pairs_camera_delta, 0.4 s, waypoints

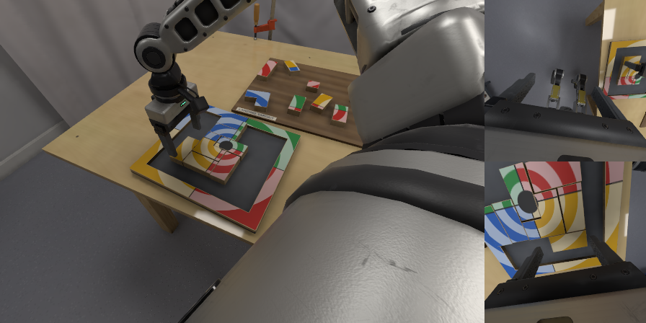R -140 -59 514, 1 62 78, -43 71 -56, 91. L -327 8 150, 0 62 78, 70 -56 45, 110. Base. Head -46 52. Camera 1191, 0 -62 -78

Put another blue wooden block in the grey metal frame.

R: position x=+135 y=-64 z=+38 rotation rx=-3.2 ry=-3.6 rz=-22.5 | L: position x=+0 y=+0 z=+0 | head pan=+0.1 tilt=+0.0
